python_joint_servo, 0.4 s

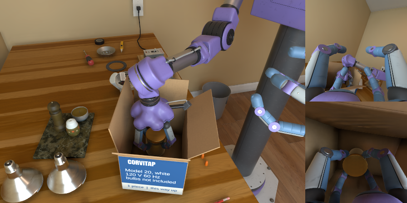R joints 44 -15 52 39 -130 49, 676 -89 71, -12 2 -99, 98 13 -11, 63, tips 0 -43 179, 41 0 178, 0 40 178, -41 0 179. L joints 10 29 100 151 -73 98, 598 179 428, 31 -90 31, -49 13 86, 88, tips 0 53 179, 54 0 179, 0 -54 179, -54 0 179. Camera 1028 312 678, -50 -59 -64, -77 64 1
right.servo_j([0.768, -0.256, 0.910, 0.675, -2.267, 0.850])
right.gripper.move(0.063)
right.move_thumb(0.000, -0.043, 0.179)
right.move_index(0.041, 0.000, 0.178)
right.move_middle(0.000, 0.040, 0.178)
right.move_ring(-0.041, 0.000, 0.179)
left.servo_j([0.179, 0.504, 1.753, 2.636, -1.272, 1.712])
left.gripper.move(0.088)
left.move_thumb(0.000, 0.053, 0.179)
left.move_index(0.054, 0.000, 0.179)
left.move_middle(0.000, -0.054, 0.179)
left.move_ring(-0.054, 0.000, 0.179)

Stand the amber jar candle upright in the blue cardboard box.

right.servo_j([0.768, -0.256, 0.909, 0.674, -2.266, 0.850])
right.gripper.move(0.071)
right.move_thumb(0.000, -0.048, 0.179)
right.move_index(0.045, 0.001, 0.179)
right.move_middle(0.000, 0.045, 0.179)
right.move_ring(-0.046, 0.000, 0.179)
left.move_ring(-0.053, 0.000, 0.179)
